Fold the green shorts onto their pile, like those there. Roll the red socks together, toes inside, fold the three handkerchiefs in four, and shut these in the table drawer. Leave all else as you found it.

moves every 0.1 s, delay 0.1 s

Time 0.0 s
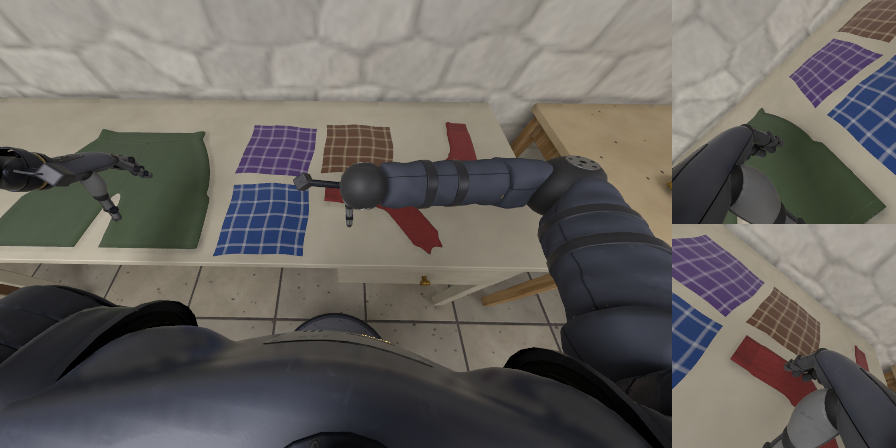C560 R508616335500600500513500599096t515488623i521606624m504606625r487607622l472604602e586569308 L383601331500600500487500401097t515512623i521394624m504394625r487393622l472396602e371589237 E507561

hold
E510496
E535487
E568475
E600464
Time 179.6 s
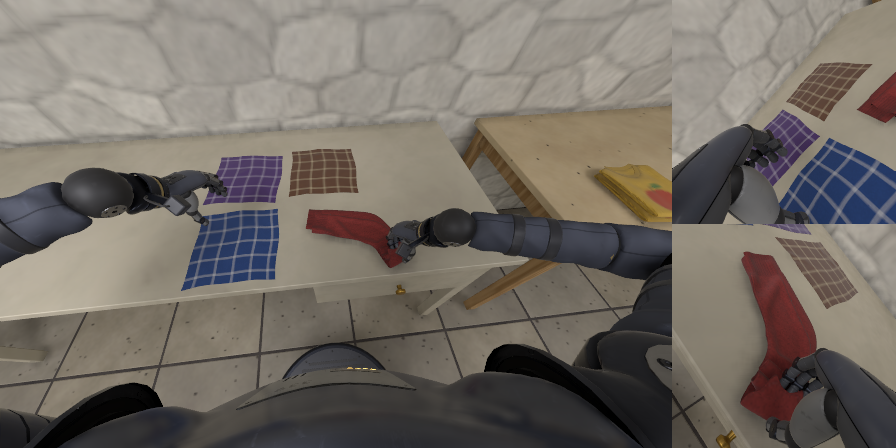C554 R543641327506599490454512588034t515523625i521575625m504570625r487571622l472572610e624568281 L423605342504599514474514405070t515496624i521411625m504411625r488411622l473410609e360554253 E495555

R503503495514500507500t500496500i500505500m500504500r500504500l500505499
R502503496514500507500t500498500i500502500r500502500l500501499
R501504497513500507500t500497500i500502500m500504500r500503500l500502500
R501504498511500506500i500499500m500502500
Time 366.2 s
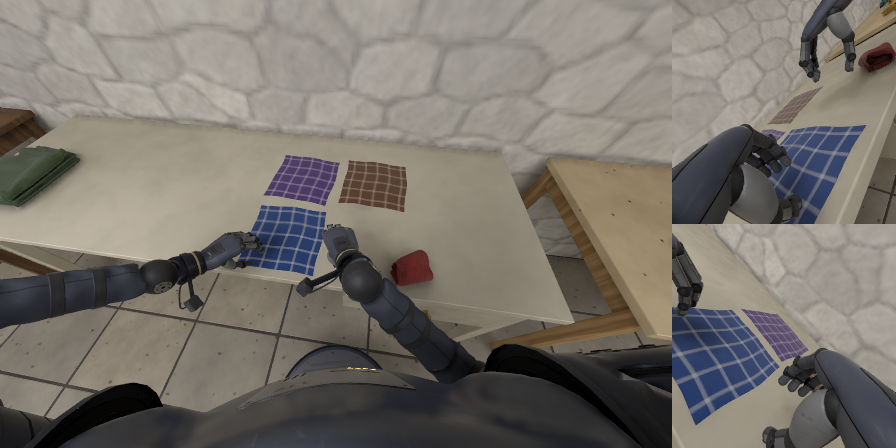C554 R492635326493596529473470592053t515513624i521580625m504581625r488581622l472583610e564631251 L435645328533589530437545437037t515479624i521427625m504427626r488426622l472424609e361560258 E495555

R477509491501503501500e488501501 L479504497498491502500t500505500i500495500m500495500r500495500l500495500
R477510491502503501500t501497500i500503500m500503500r500502500l500502500e484502494 L482504498499490502500
R478512490502503501500m500502500 L485503499499490502500t500506500i500495500m500495499r500495500l500495500
R479513490502503501500t500496500i500503500m500503500r500503500l500503500 L487503498498491502500r500497500
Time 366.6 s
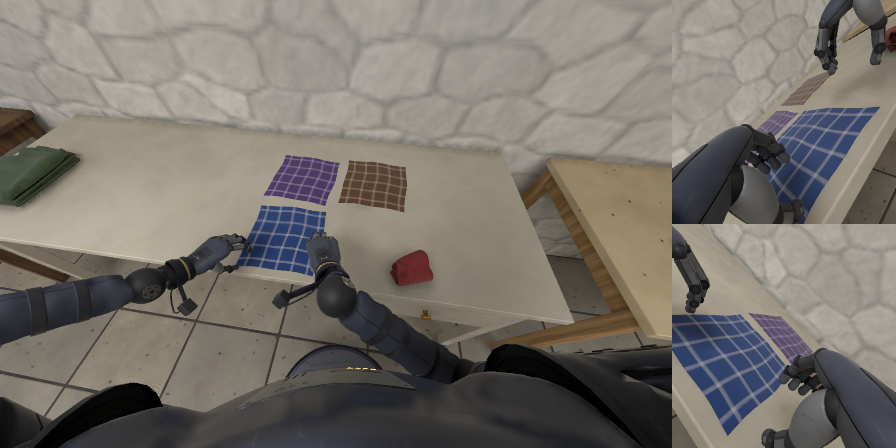C554 R482640322493595531478468592058t515511624i521583625m504583625r488583622l472586610e558632249 L427647327526591533446542427048t515484624i521422625m504421625r488421622l472419609e360561251 E495555

R482516492502503501500 L490504499498491502500t500506500i500495500m500495500r500495500l501495500
R485519493502504500500t500497500i500503500m500503500r500504500l500503499 L493506499499490502500
R489522495502504500500 L496509499499491501500t500505500i500495500m500495500r500495500
R494525497502503501500 L498511500499493501500l500498500
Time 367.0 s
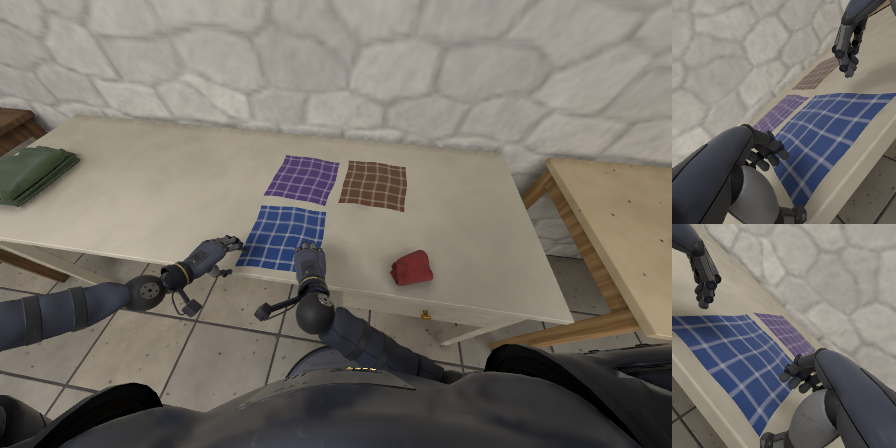C554 R475648319495594535483465592064t515507625i521586625m504586625r487587622l472589609e553632245 L424650327519592534455539419060t515490624i521416625m504416625r487416622l473414609e360561251 E495555

R498526499501502501500 L499519500499495501500l500498500
R500525500 L500524500499498501500
R501518500e504500502 L500519500
R501511500 L500511500
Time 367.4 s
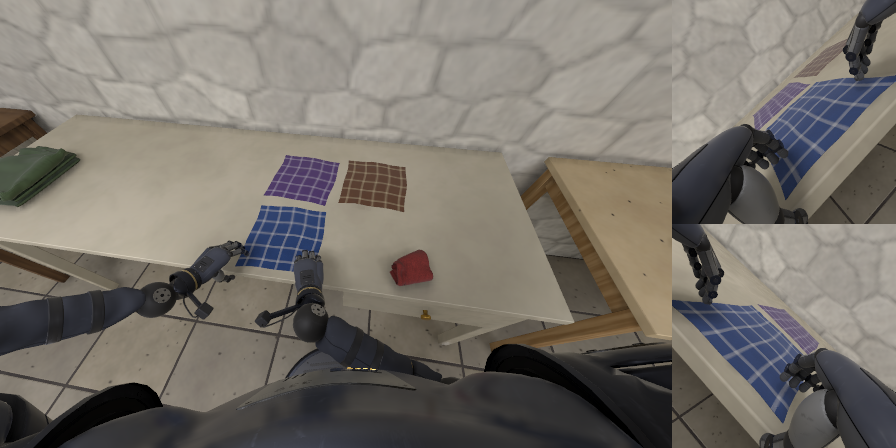C554 R475658319494593536485464592065t515507625i521587625m504587625r487588622l472590609e554632243 L423658327517593533458537417064t515492624i521414625m504414625r487414622l473412609e362566255 E495555

R500507500 L501507499
R500507500r500499500l500499500 L500507499m500501500
R500507500 L500507500
R500507500t500503500i500497500m500497500r500497500l500497500 L500506500t500497500i500503500m500503500r500503500l500503500
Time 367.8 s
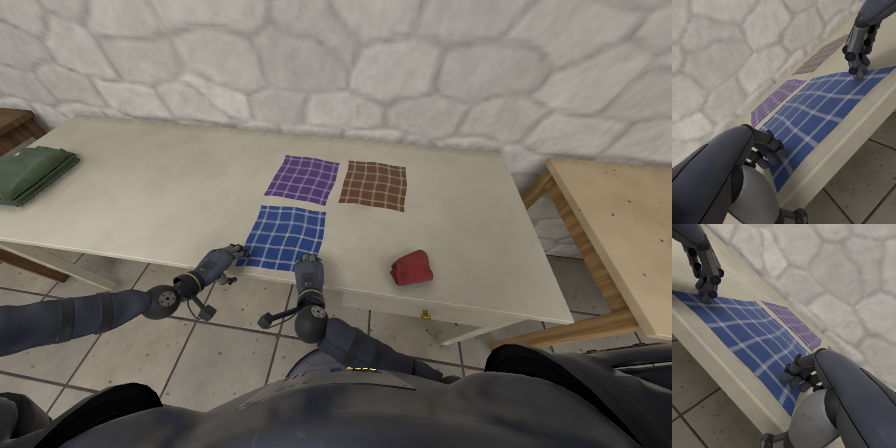C554 R475661319494593536485464592065t515507624i521587625m504587625r488587622l472589609e554632243 L423661327517593533458537417064t515492624i521414625m504414625r487414622l473412609e362567257 E495555

R500504499501500500500t500505500m500499500 L501504499501500500500t500494500m500501500
R499501497502500501500t500503500i500497500m500497500r500498500l500496500 L501502498502500499500t500495500i500503500m500503500r500503500
R499500496503500501500t500502500m500499500r500494500l500495500 L500500497503500499500i500502500m500501500r500506500l500505500
R499500496504500500500t500506500i500496500m500497500r500493500l500495500 L499500496503500499500t500494500i500504500m500503500r500506500l500506500
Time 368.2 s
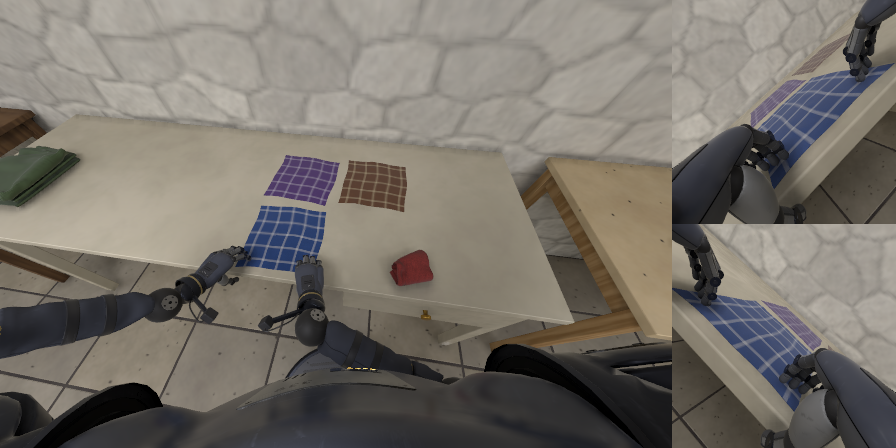C554 R474662318494592538486461591059t515510625i521583625m504584625r488583622l472583609e554632242 L423662326518592536459540418056t515487624i521417625m504417625r488418622l473416610e363569257 E495555

R499501497504500500500t500499500i500499500m500498500r500495500 L500500496503500498500t500500501i500501500m500501500r500504500l500504500
R499501497504500501500t500504500i500497500m500498500r500497500l500498500 L500500497504500498500t500496500i500503500m500502500r500503500l500502500
R499500497504500501500i500497500m500497500 L500500497504500498500t500498500i500503500m500503500
R499500497504500501500t500504500i500495500m500495500r500496500l500496500 L501500497504500498500t500496500i500505500m500505500r500503500l500503500
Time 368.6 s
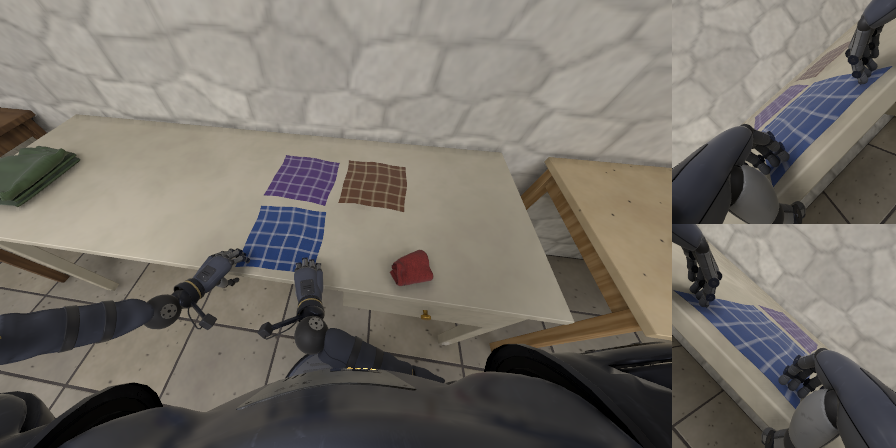C554 R474662317493590544486456589051t515514625i521580625m504582626r488578622l472580609e555632241 L423662325520589541460545420049t515484624i521421625m504419625r488423622l473421610e363570255 E495555

R499500497505500501500t500504500i500495500m500495500 L501500497504500498500t500497500i500505500m500505500
R499500496505500501500t500504500i500495500m500495500r500495499l500495500 L501501496504500498500t500496500i500505500m500505500r500504500l500503500
R499501496505500501500t500504500i500495500m500495500 L500501496505500498500t500496500i500504500m500504500l500503500
R499501497506500501500t500504500i500495500m500495500r500496500l500496500 L500500496506500497500t500496500i500505500m500504500r500505500l500504500
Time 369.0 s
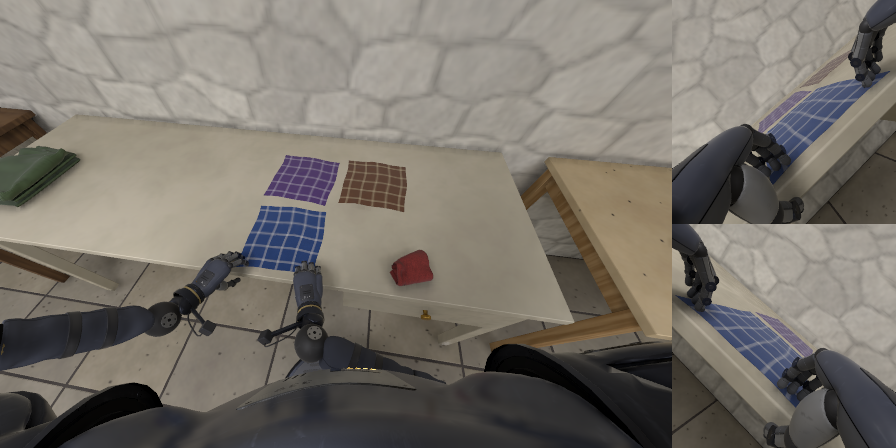C554 R473662316492586550487449585040t515519625i521573625m504575626r488573621l472575609e556632240 L424662324523585547461552424039t515479624i521427625m504426625r488427622l473425610e363571255 E495555

R499500497506500501500t500504500i500496500m500494500 L500500496506500497500t500496500m500504500l500504500
R499500496506500501500t500505500i500495500m500494500r500496500l501496500 L500500497505500497500t500496500i500505500m500504500r500504500l500504500
R499500496507500501500t500505500 L500501497506500497500t500496500m500504500l500503500
R499501497508500501500t500503499i500498499m500498499r500494500l500494500 L501501497507500497500t500496500i500504500m500504500r500504500l500505500
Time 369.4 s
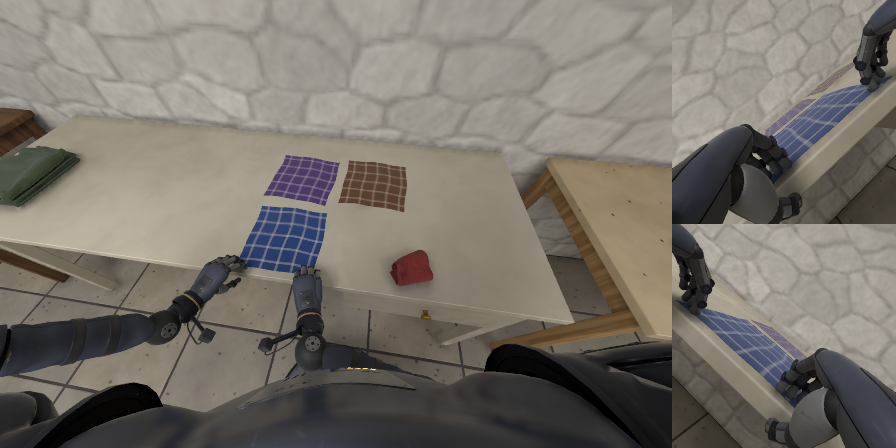C554 R473662315491580559487441579029t515524625i521568625m504568626r488568621l473570609e557632239 L424662322527580554464560429029t515475624i521433625m504431625r488432622l473430610e364574255 E495555

R499501497508500501500t500507498i500496499m500497499r500494500l500494500 L501500497507500497500t500496500i500503500m500504500
R499500497509500502500t499504500i500496500m500495500 L500500497507500496500t500498500i500501500m501500500r500505500l500505500
R499500496510500502500i500497501 L500501496509500495500t500494499i500503500m500501500
R499501496510500502500t500501501i500497501m500496500 L500501496509500496500t499500500i500501500m500499500
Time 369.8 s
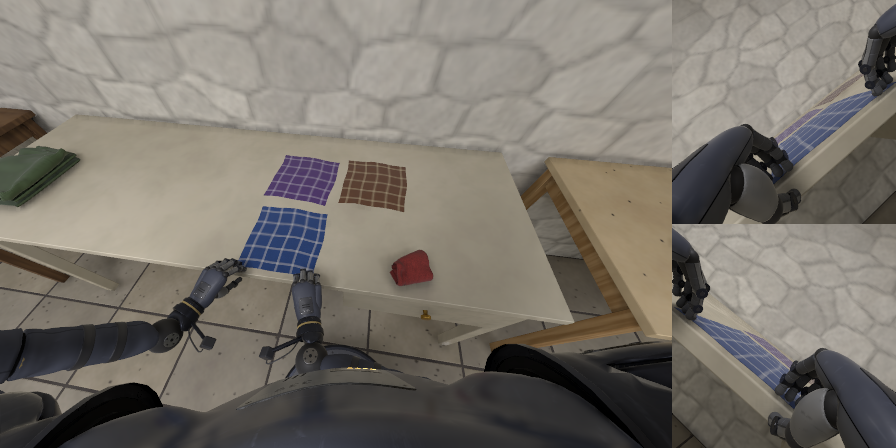C554 R472662313489571569489430571020t515529624i521564625m504564625r488563621l473565609e557632240 L424662321532571563468570437022t516470624i521436625m504433625r488437622l472435610e365578256 E495555

R499500498507500501500t500501500i500499500m500499500r500496500l500496500 L500500498506500497500t500496499i500502499m500502500
Rt501507499i500496499m500498500r499500500l500500501 Lt500499500i500501500m500503500
Rt500502500i500499500m500499500r500501500l500501500 L500500500500500500500m500504500
Rl500502500 Lt500499500m500499500
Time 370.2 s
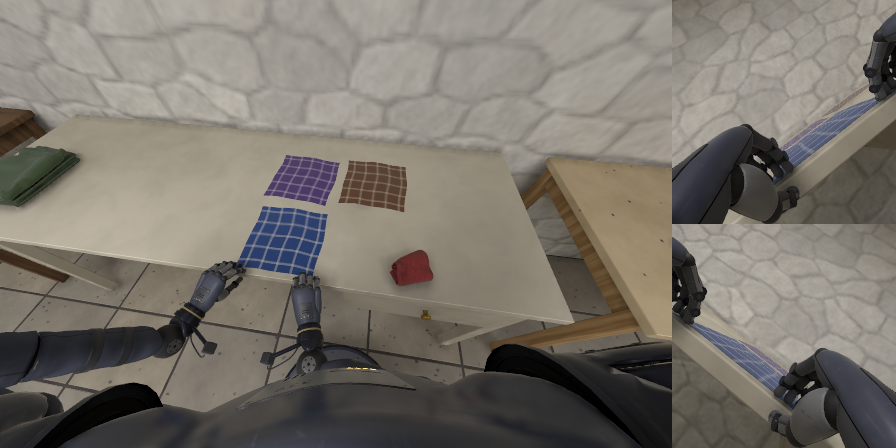C554 R472662313488567573489426566013t516534624i521561625m504561625r487562621l472564609e557632241 L424662321534567566470574440017t515468624i521437625m504436625r488438622l472436610e366580256 E495555

Rt499495500i500504500m500503500r500504500l500504500 Lt500496499i500502499m500499500
R501499501497500500500t500496500r500503500l500503500 L500499501498500501500t500498500i500501500r500499500l500499500
R502498502495500499500t500496500i500504500m500504500r500503500l500503500 L500497502495500502500t500504500i500497500m500499500r500496500l500496500
R502498502494500499500t500496500i500504500m500504500r500503500l500503500 L500496503494500503500t499508501i500494501m500498501r500495500l500495500
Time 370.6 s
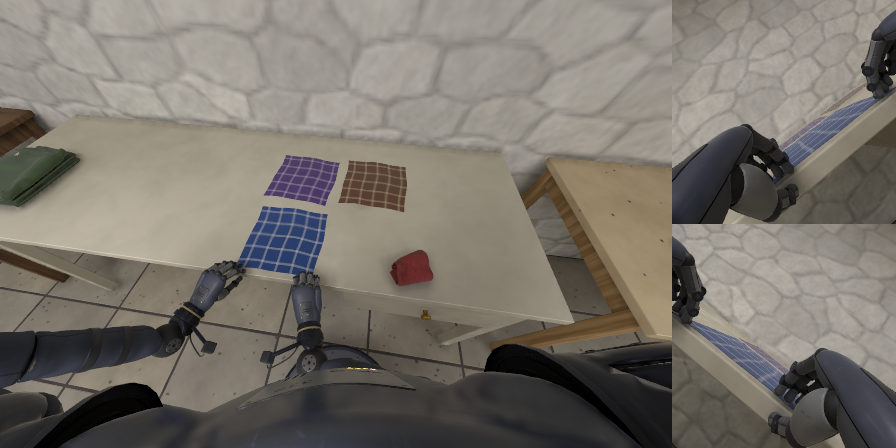C554 R472662313488569572489428568020t515529624i521564625m504564625r487565622l472567609e557632240 L424662321533569565469573439015t516466624i521438625m504435625r488437622l472435610e366579256 E495555

R501497502493500499500t500496500i500504500m500504500r500504500l500504500 L500497503494500503500m500498500r500496500l500496500
R501497503492500499500t500496500i500504500m500504500r500504500l500504500 L500498503493500504500t500507500i500495500m500496500r500495500l500495500
R501498504491500498500t500496500i500504500m500504500r500504500l500504500 L500498504491500504500t500504500r500497500l500497500
R501498504490500498500t500495500i500504500m500504500r500504500l500504500 L500498504491500504500t500505500i500495500m500495500r500495500l500495500
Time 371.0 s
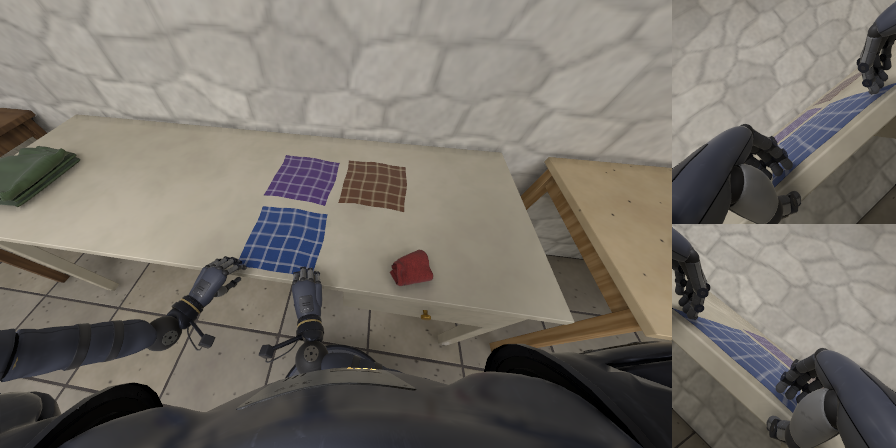C554 R473661315490578562488437577031t515524624i521570625m504570625r487570622l472572609e557632239 L424661322528578556465562430030t515476624i521431625m504431625r488430622l472428610e364574254 E495555

R501498504490500499500i500504500m500504500r500504500l500504500 L500498504492500504500
R502499504491500499500t500495500i500504500m500504500r500505500l500505500 L500498505493500504500t500505500i500495500m500495500r500495500l500494500
R502499504492500498500i500504500m500504500 L500499505493500504500m500497500l500497500
R502499505493500498500t500495500i500505500m500505500r500504500l500505500 L500499504493500503500t500506500i500495500m500495500r500495500l500495500
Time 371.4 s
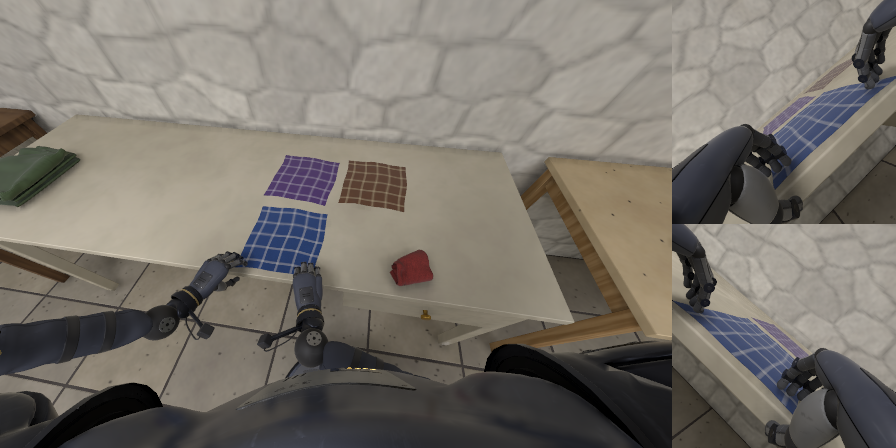C554 R473661316492586551486449585041t515519624i521575625m504575625r487576622l472578609e555632238 L424661324523585546461552424040t515480624i521426625m504426625r488425622l472423610e362571254 E495555

R501499504494500499500r500503500 L500499504494500503500t500503500i500497500m500497500r500497500l500497500
R501499504495500499500t500495500i500504500m500504500r500505500l500505500 L500499504495500503500t500506500i500495500m500495500r500495500l500495500
R502500504495500499500i500503500m500503500 L500500504495500503500t500503500i500497500m500497500
R502500504495500500500t500495500i500505500m500505500r500505500l501504500 L500500504496500502500t500506500i500494500m500494500r500494500l500495499
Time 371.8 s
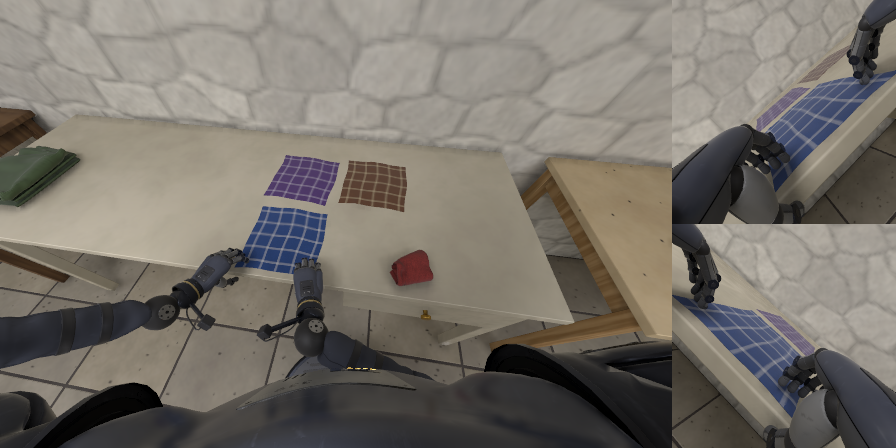C554 R474661317493590543485457589052t515514624i521580625m504580625r487581622l472583609e554632239 L423661325519590539459543420051t514486624i521421625m504420625r487420622l472417610e362569254 E495555

R501500504496500500500i500503500m500503500r500503500l500502500 L500500504496500502500t501503500i500497500m500497500r500497500l500497499
R501501503496500499500 L500502503496500502500t501503500i500498500m500498500r500498500
R500503501496500499500t501500500 L501503501497500501500t500501500
R500504500497500500500 L501504500497500501500e501498506
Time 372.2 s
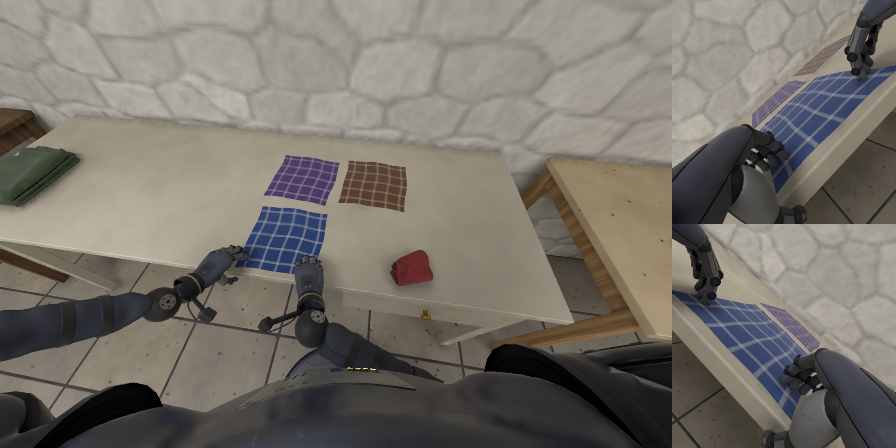C554 R474662318494593537485462591058t515510624i521583625m504583625r487584622l472585609e553632240 L423662326517593534458538417058t515490624i521417625m504417625r487417622l472415609e362569255 E495555

R500504500497500499500 L500504500497500502500
hold
Rt500501500r500497500l500497500 Lt500499500r500503500l501503500
R500502499501500500500t500505500i500497500m500499500r500494500l500494500e503501502 L500502499501500499500t500494500i500503500m500501500r500506500l501506500
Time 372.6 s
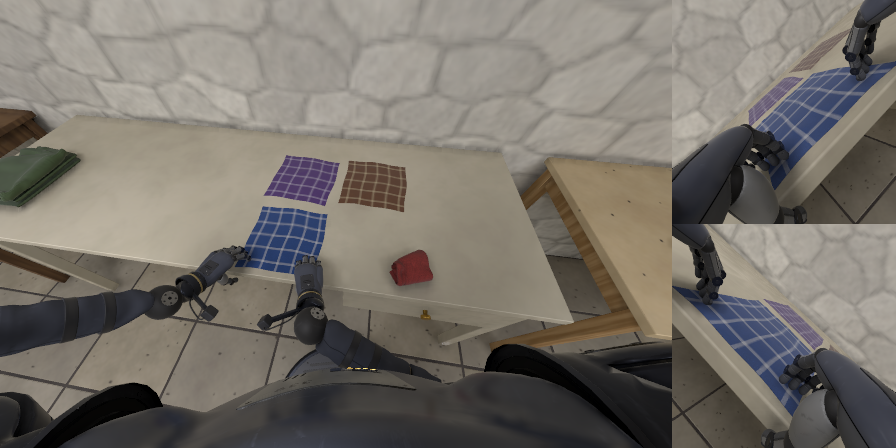C554 R474662318495594535485465592057t515511624i521583625m504583625r487583622l472584609e552632241 L423662326516593532458536417058t515490624i521417625m504417625r487417622l472415609e362568257 E495555

R499502498502500501500t500504500i500496500m500497500r500497500l500498500 L500502497502500498500t500496500m500503500r500503500l500504500
R499502497503500501500i500496500m500495500r500498500l500499500 L500502496502500499500t500496500i500504500m500505500r500502500
R499502496503500501500t500504500i500495500r500497500l500497500 L500502496503500499500t500496500i500505500r500503500l500502500
R499502496504500501500m500495500 L500502496503500498500i500505500m500505500
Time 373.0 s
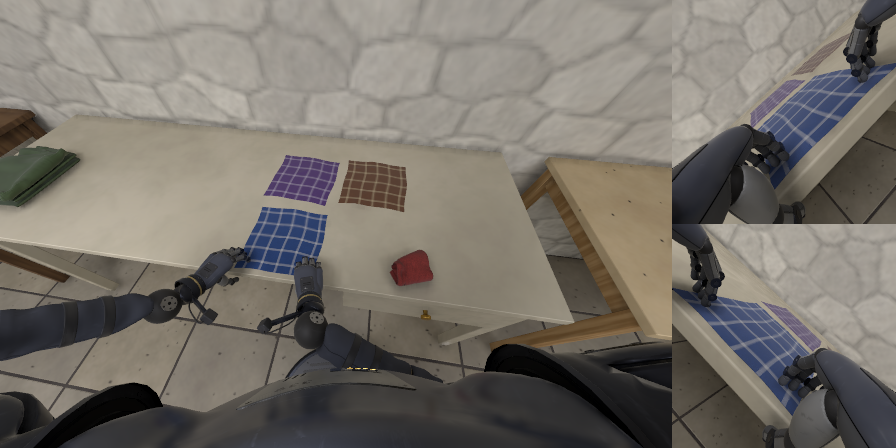C554 R474662317494592539485460591050t515515624i521579625m504581625r487578622l472580609e553632240 L423662325518592536459540418050t515484624i521420626m504419625r487422622l472420609e362569256 E495555

R499502496504500501500t500504500i500495500m500495500r500495500l500496500 L500502496503500498500t500496500i500505500m500505500r500504500l500504500
R499502496504500500500t500503500m500495500r500497500 L500502496504500498500t500497500i500505500m500505500
R499501496504500500500t500503500i500495500m500495500r500496500l500496500 L500502496504500498500t500496500i500506500m500505500r500505500l500505500
R499502496505500501500t499503500i500495500m500495500r500497500 L500502496504500498500t500496500i500506500m500505500
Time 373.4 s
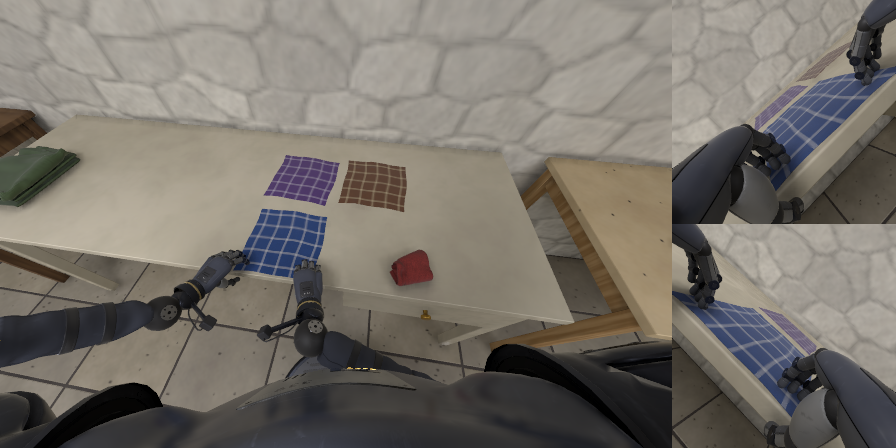C554 R473662316493589545486454588041t516520624i521574625m504577625r487574622l472576609e554632239 L424662324521589541460546421041t515480624i521425626m504423625r488426622l472424609e363570255 E495555

R499502497505500501500t499503500i500495500m500495500r500495500l501495500 L500502495504500498500t500496500i500506500m500505500r500505500l500504500
R499502497505500501500t500504500i500495500m500495500 L500502495504500497500t500496500i500506500m500505500
R499501496505500501500i500494500m500495500r500496500l500496500 L500502496505500497500t500496500i500507499m500505500r500504500l500504500
R499501496505500501500t500504500m500494500l500497500 L500502496505500498500t500496500m500505500
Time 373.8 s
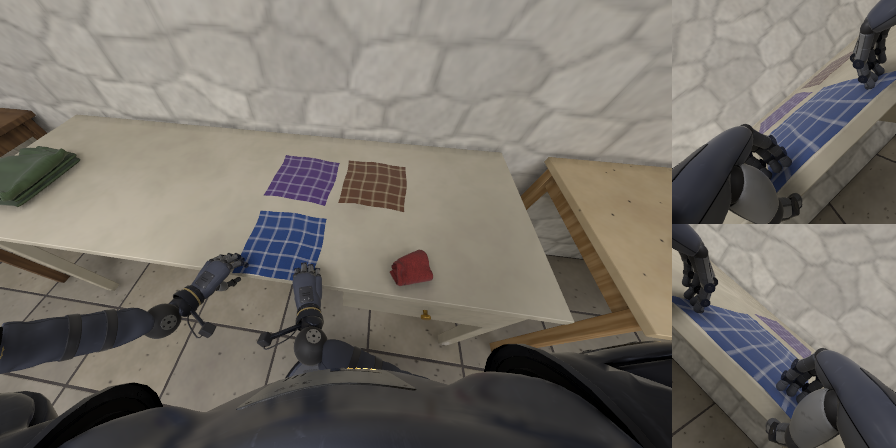C554 R473662315492585552487447584032t515524624i521570626m504572626r487569622l473571609e555632238 L424662323524585548462553424031t515475624i521430626m504429625r488432622l472429609e363572254 E495555

R499502497506500501500t500504500i500494500m500494500r500496500l500496500 L500502495505501498500t500496500i500507500m500505500r500504500l500505500
R499502497507500501500t500504500m500494499 L500502496506501497500t500496500i500505500m500506500
R499502496507500501500t500504500i500494499m501493499r500495500l500495500 L500502496506500497500t500496500i500506500m500506500r500504500l500505500
R499502496507500501500t500504500m501494499 L500502495506500496500t500496500m500506499
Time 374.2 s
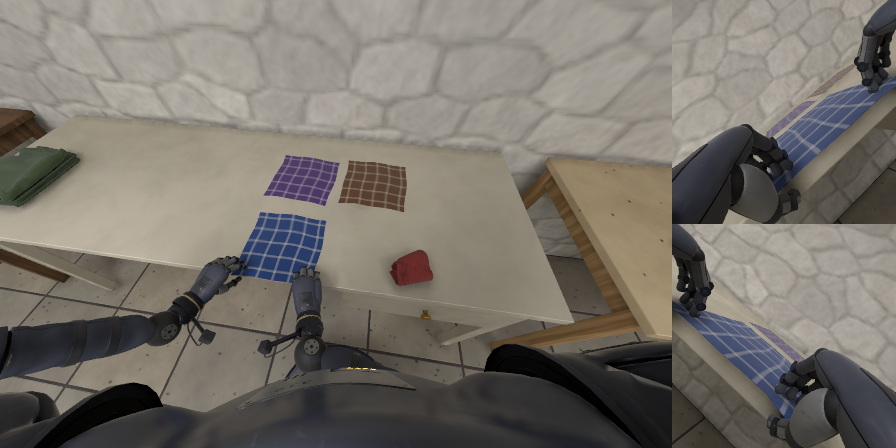C554 R472662314490579561488438578023t515528624i521566626m504566625r487564622l472566609e556632238 L424662322527579555464561430022t515470624i521434626m504433626r488436622l472434609e364574254 E495555

R499502497507500501500t500504500m500495500l500498500 L500502495507500496500t500497499i500505499m500503499r500506500l500505500
R499501498505500501500t500503499i499496499m500499499r500496500l500496500 Lt499499500i500503499m500504499r500501500l500500501
Rt500507498i499494499m500497499r500495500l500496500 Lt500497499i500505499m500502499r500505500l500504500
R500501500t501510497i499492498m500496498l500496500 Lt500493498i499507498m500503499
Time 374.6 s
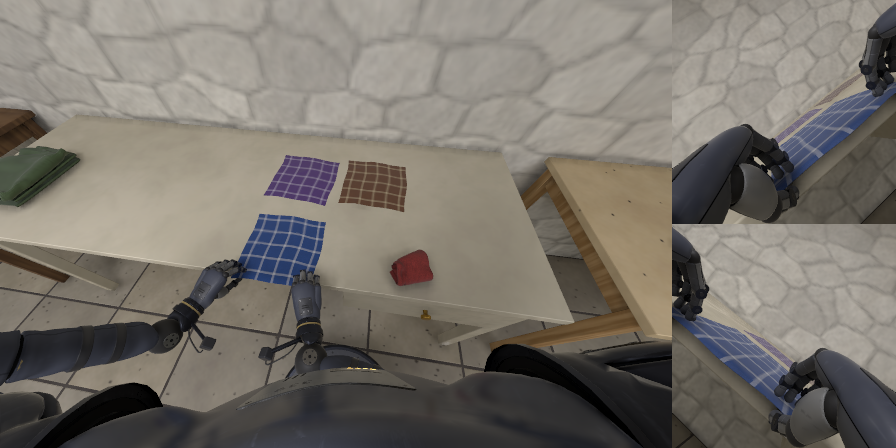C554 R472662314489574566489433573014t515534623i521562625m504563625r487559622l472561609e556632238 L424662321530574560466567434016t515467624i521437626m504437625r487440622l472438609e364576255 E495555

Rm500497499 Lt501490497i499508498m500503499
L500502499500500500500
Rm500498500r500498500l500499500 Ll501501500
Lt500499500r500502499
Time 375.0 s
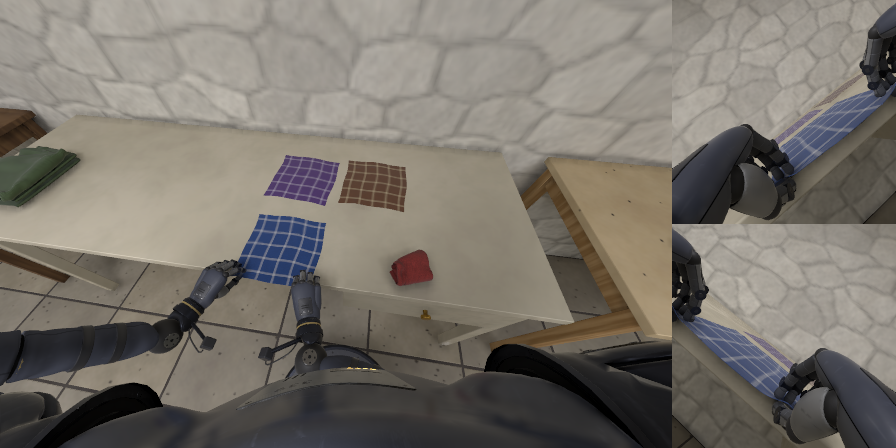C554 R472662314489574567489433573004t516541621i521560625m504561624r487558622l472559609e556632238 L424662321530574560467567434006t516460622i521439625m504439625r487443622l472441609e364577255 E495555

Ri500494499 Lt500501501i500505499l500501500
Rt500500501l500499500 Lt500502501i500504499
Rt499499501i500496499 Lt500503501l500501500
Rt499497501i500496499r500498499l500498500 Lr500502500
Rt499497501 Lt500503501i500503500l500501500
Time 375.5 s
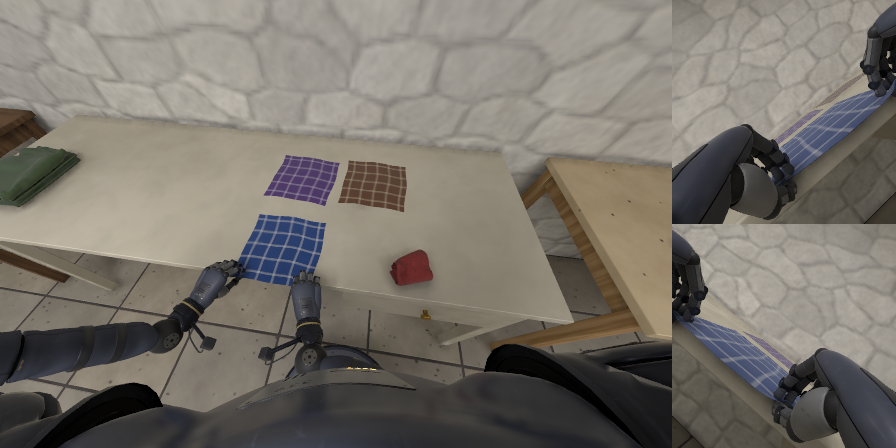C554 R472662314489574567489432573005t516540622i521559625m504560624r487556622l472557609e556632238 L424662321530574560467568434009t516463623i521440625m504439625r487443622l472443609e364577255 E495555

Rt500497501i500497499r500498500
R500501500498500499500t500503500i500494499m500498500 L500501500498500500500t500497499i500505499m500501500
R499499501496500499500t501506498i500493498 L501499500496500501500t501491497i500508497m500503499l500501500
R499498501500500500500m500498500r501498499 L501499500500501500500r500502499
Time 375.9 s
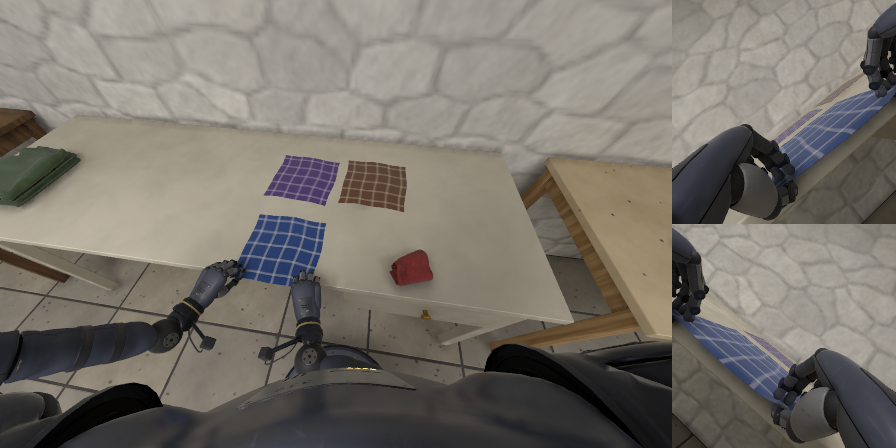C554 R472661314490575565488434574002t516541622i521557625m504559625r487555622l472556609e556632238 L424661321530575559466566433006t516461623i521441625m504441624r487445622l472443609e364576254 E495555

R499499500507499501500t500503499m500498500r500498499l500499500 L500499499506500497500
R500500500508500502500t500499501i500497500m500499500 L500500499507500496500t500499500i499503499m500500501
R500500500504500501500 Lt499501501
Rr500499500l501499500
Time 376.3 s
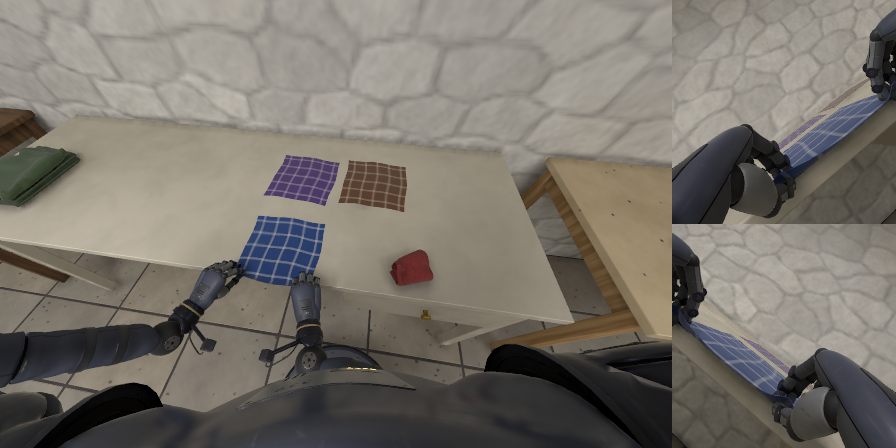C554 R471661314488570571489428569001t516540623i521554625m504558625r487553621l472555609e557632239 L425661321533570564469572438002t516459622i521444624m504442625r487446621l472444609e365578255 E495555

R500500501m500499500r500498500l501498500 L500500500t500501500i500501500r500501500l500501500
R500496502498500500500 L500496501498500501500
R501492502495500499500t500501500 L500492502496500502500
R501488503494501499500m500499500 L501488503495500503500
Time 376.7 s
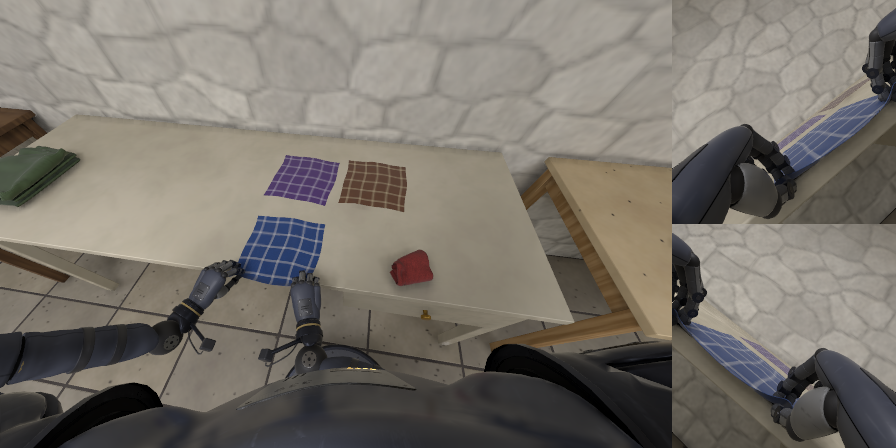C554 R472659314489572568488431571001t516539623i521553625m504557625r487551621l473553609e557632238 L424659321531572562468569436003t516460623i521445624m504442625r487447621l472445609e364576254 E495555

R500487504494500499500 L501486503495500503500
R500485505494500499500i500499500r500499500l500499500 L502485504495500503500
R501484505495500499500t500502499i500498500 L501485506495500502500
R501484507495500499500 L501484508495500502500i500501500
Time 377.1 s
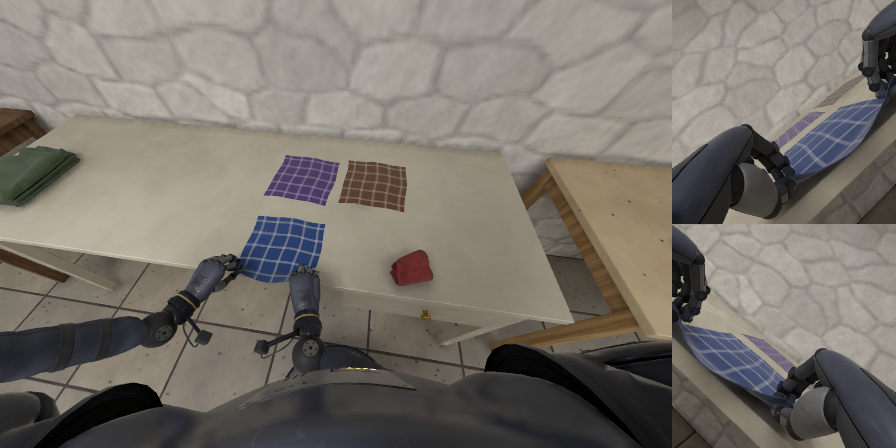C554 R472653316490578562488437577000t516540623i521553625m504556625r487551621l473553609e555631237 L425653323528578556465563431002t516460622i521445624m504442625r487447621l472445609e362570251 E495555

R501485509496500499500t500503499m500499500 L502484509496500502500t500499500
R501489507497500500500 L502489507497500501500
R501496503 Lm500501500
R500499501500500500500i499497499 L500499500
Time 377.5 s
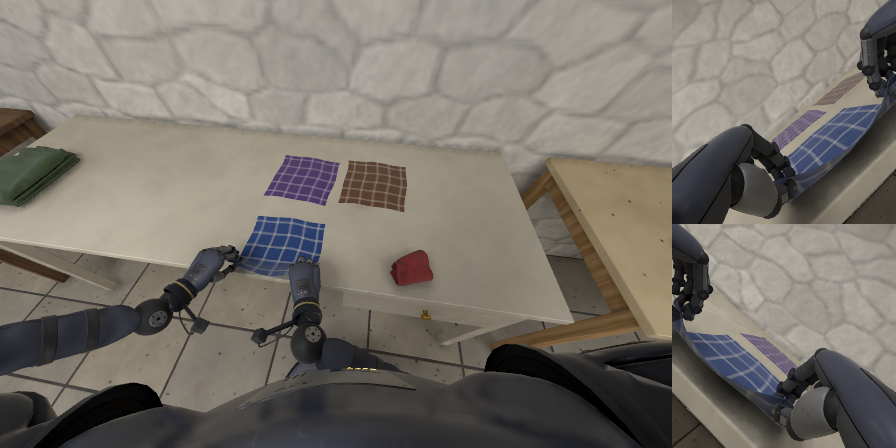C554 R472649318490581558487441580000t516540623i521553625m504555625r487550621l473552609e554632237 L425649326527581552464559428002t516460623i521445624m504442625r487447621l472445609e361567249 E495555

R500500500t500503499 Lt500498500i500501500r500501500
Rt500504499r500499500l500499500
Li500502500l500501500
Rm500499500 Lt500497499m500501500r500501500
R501496504498500500500t500504499 L501496504499500501500t500496499i500503499
